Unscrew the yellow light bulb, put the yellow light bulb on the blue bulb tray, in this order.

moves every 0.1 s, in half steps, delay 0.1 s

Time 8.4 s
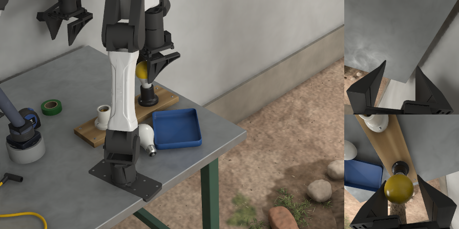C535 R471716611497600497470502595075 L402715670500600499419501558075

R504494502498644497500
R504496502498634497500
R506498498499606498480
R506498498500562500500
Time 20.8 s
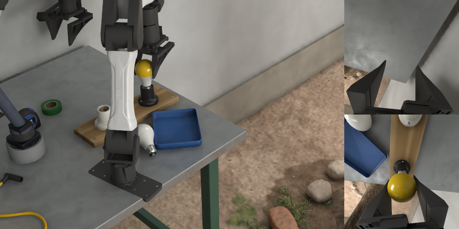C535 R473714609499600498404499527058 L402715670500600499419501558075

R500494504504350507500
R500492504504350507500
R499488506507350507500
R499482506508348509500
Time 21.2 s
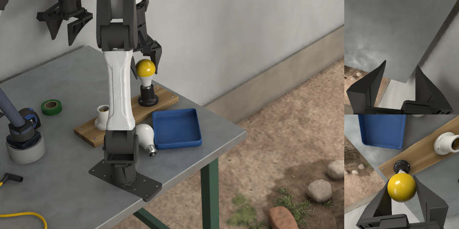C535 R474714609500600497412498452058 L402715670500600499419501558075

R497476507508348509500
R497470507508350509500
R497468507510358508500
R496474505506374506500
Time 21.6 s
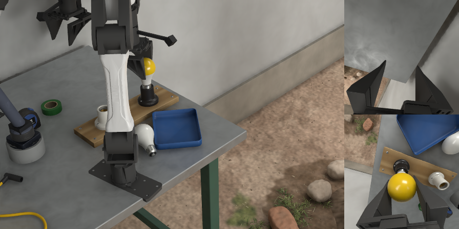C535 R475711610498600498492497400058 L402715670500600499419501558075

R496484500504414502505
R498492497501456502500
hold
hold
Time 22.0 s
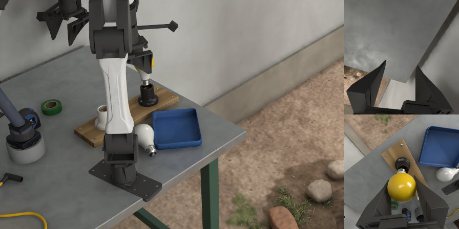C535 R474709611498600499539500408058 L402715670500600499419501558075

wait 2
R500492493
R502486492
R502472492504504502500
R502458492507510503500
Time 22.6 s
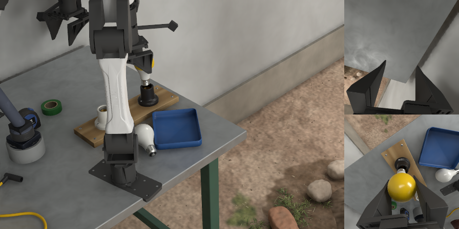C535 R474709611498600498540499408058 L402715670500600499419501558075

R509446485513524506500
R521444470517538508500
R535454447517554513500
R544470427516564518500
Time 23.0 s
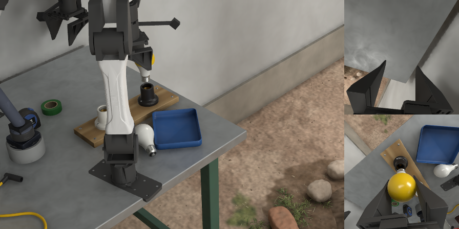C535 R476702607494600504525506403057 L402715670500600499419501558075

R546496412515572524500
R545518410515578528500
R542538414515582531500
R539552423515582535500
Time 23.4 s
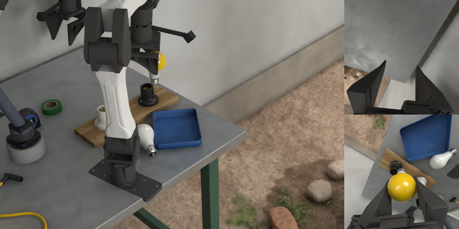C535 R484702593485597517481514403057 L402715670500600499419501558075

R532564435513580539500
R523570447511576540500
R514568463509570540500
R508560476506562536500
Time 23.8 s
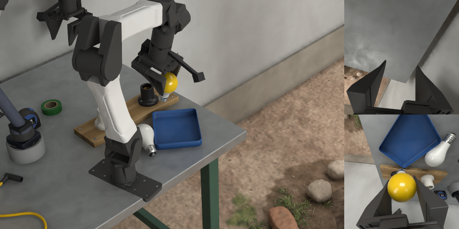C535 R490713582476592532437510423057 L402715670500600499419501558075

R505544485508550531500
R502530492506540525500
R500518496504524517500
R499510498502512511500
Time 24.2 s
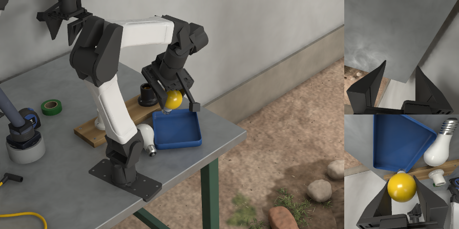C535 R491720579471586542417499445057 L402715670500600499419501558075

hold
hold
R498520497499502503509
R496532493
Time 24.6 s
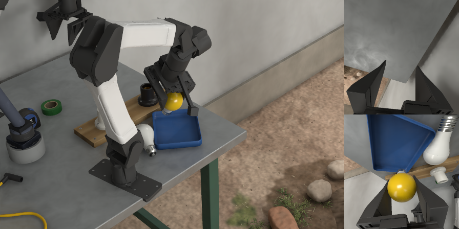C535 R491720579471585543415498447057 L402715670500600499419501558075

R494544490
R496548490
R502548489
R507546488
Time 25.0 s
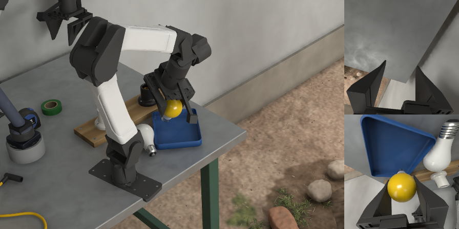C535 R491727577471586543415497447058 L402715670500600499419501558075

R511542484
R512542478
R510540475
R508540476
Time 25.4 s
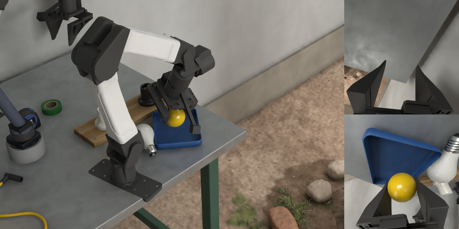C535 R493733574471585544415498448058 L402715670500600499419501558075

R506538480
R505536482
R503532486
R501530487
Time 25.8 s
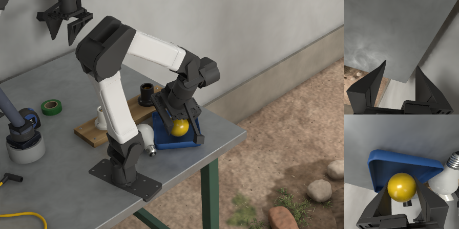C535 R495738572471585544415498448058 L402715670500600499419501558075

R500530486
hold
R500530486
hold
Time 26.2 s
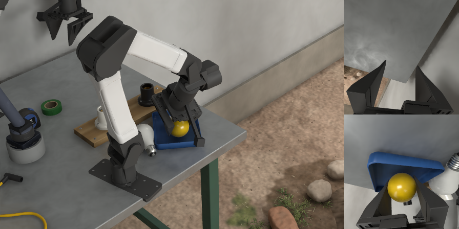C535 R495738572470583546415498448058 L402715670500600499419501558075

R500528486493498500517
R502512485
R503492486
R502478489493500497500
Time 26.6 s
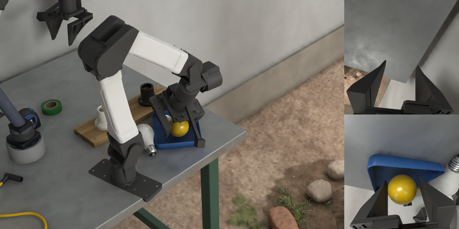C535 R494739571469584545415497447075 L402715670500600499419501558075

R508468495
R514450500
R511434502
R508418502
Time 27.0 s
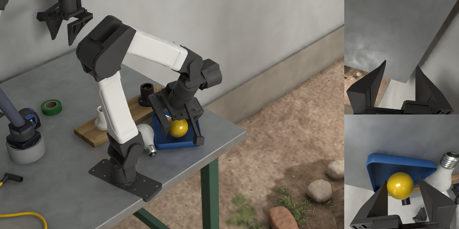C535 R494734570469585543415495448075 L402715670500600499419501558075

R506410498
R506410498
R506418498
R505436497
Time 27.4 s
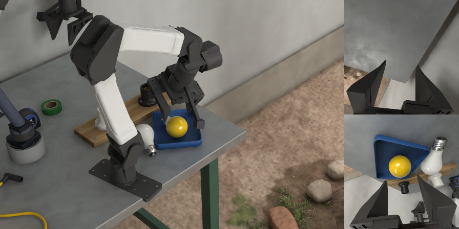C535 R495720570469585543415496448075 L402715670500600499419501558075

R505454497
R503472498
hold
hold
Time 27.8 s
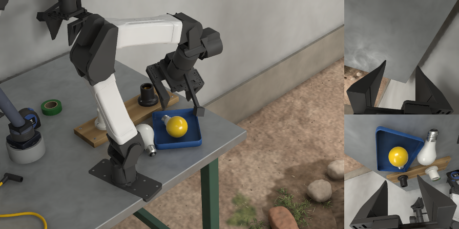C535 R495714570469585543415496448075 L402715670500600499419501558075

hold
hold
hold
hold
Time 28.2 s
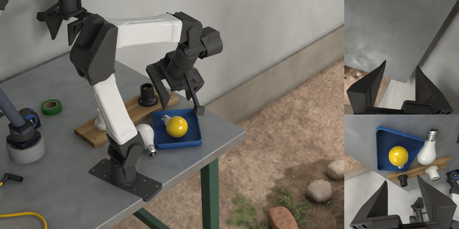C535 R495713570469585543415496448075 L402715670500600499419501558075

hold
hold
hold
hold
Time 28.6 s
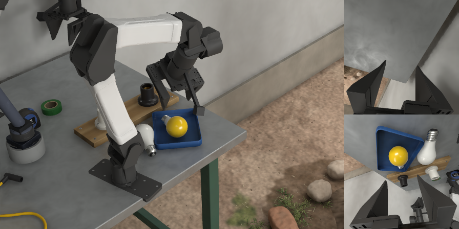C535 R495713570469585543415496448075 L402715670500600499419501558075

done
